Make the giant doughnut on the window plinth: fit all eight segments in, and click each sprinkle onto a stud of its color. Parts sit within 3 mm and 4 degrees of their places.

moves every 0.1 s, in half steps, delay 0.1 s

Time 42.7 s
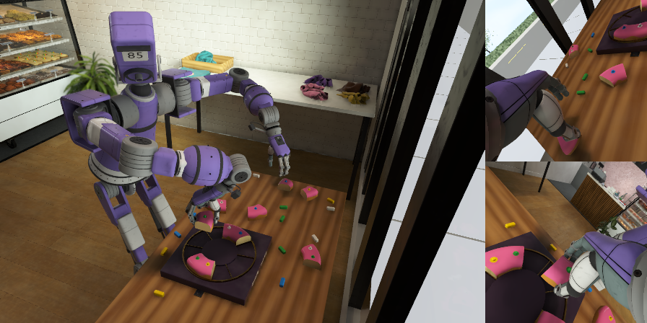C531 R477682463500600500400500496050t515513625i524578625m506579625r490543556e437615449 L543682547500600499447500585069t515495624i524412625m506411625r490460566e497618633

R517506509500490498500 L520508531502490500500
R508504505500494498500 L509506515
R502502502
hold
Rt503531493 L500500500
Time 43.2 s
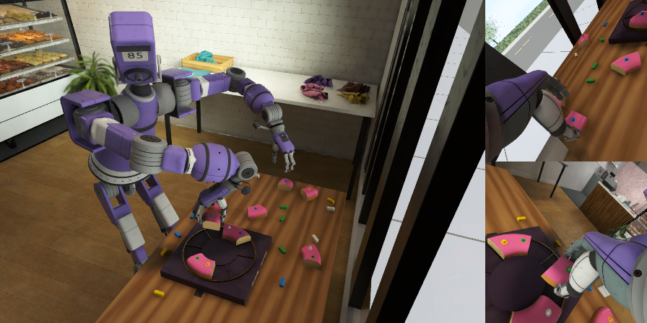C531 R481684465500600500401500489050t515513624i524578625m506579625r490543556e439616451 L547683553500600500442499582069t515495624i524412625m506411625r490460566e495618634

hold
B504501500
B515504500
B530509500
B544512499
B552514499
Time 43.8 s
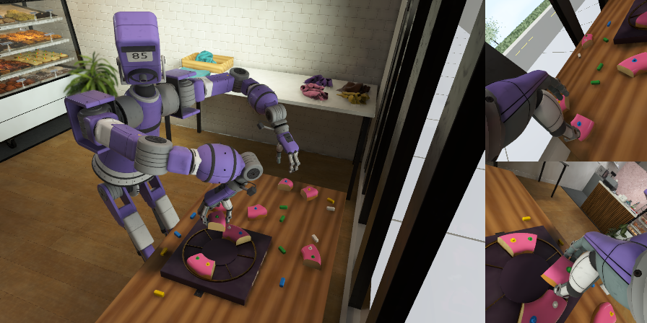C531 R490683461501600500401501489050t515513624i524579625m506579625r490543556e449616447 L557683549500600500442500582069t515495624i524412625m506411625r490460566e506618630

B553514499
B548513500
B537510500
B521506500
hold
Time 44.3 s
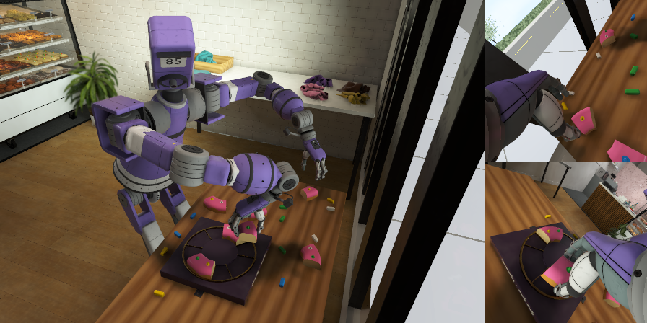C531 R512684451500600501401500489050t515513624i524579625m506579625r490543556e470616438 L579684539499600501442499582069t515495624i524412625m506411625r490460566e527618621

hold
hold
hold
hold
hold
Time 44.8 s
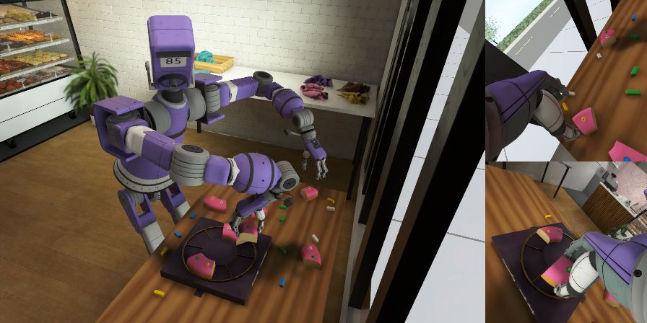C531 R511684452500600500401500489050t515513624i524579625m506579625r490543556e469616439 L578683540500600501442499582069t515495624i524412625m506411625r490460566e526618622

hold
Rt504531493i499485498
hold
hold
R500506500 L500508500
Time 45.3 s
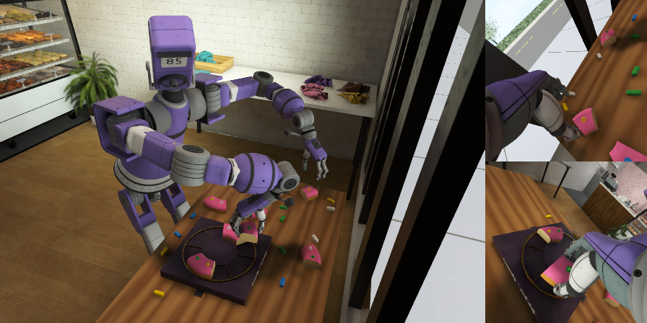C531 R511684452500600500401500489050t516513624i524579625m506579625r490543556e469616439 L578683540500600500442499582069t515495624i524412625m506411625r490460566e526618621

R500516500 L500518500
R500532500 L500536500
R500542502 L500548500
R500546502 L500552500
R500538500 L502546500
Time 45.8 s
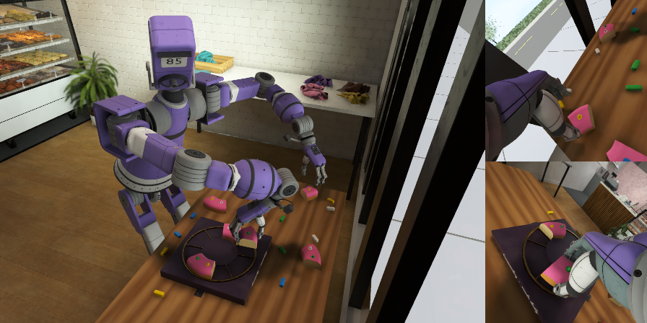C531 R511692452500600500401500489050t516513624i524579625m506579625r490543556e470621440 L578692540500600501442499582069t515495624i524412625m506411625r490460566e528619620

R500530500t502530493 L500534500
R500518500 L500520500
R500508500 L500510500
hold
R500500500
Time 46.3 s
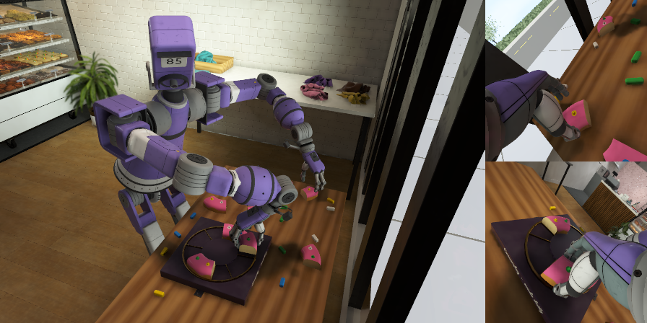C531 R511696452500600500401500489050t516513624i524579625m506579625r490543556e470624440 L578698540500600501442499582069t515495624i524412625m506411625r490460566e529620618

hold
L500500500
R496506502t501530494 L498510500498500500500
R494510504500496502500 L496522498
R494512502 L498534496
R496510502 L500540498
R498510500 L500538498500500498500
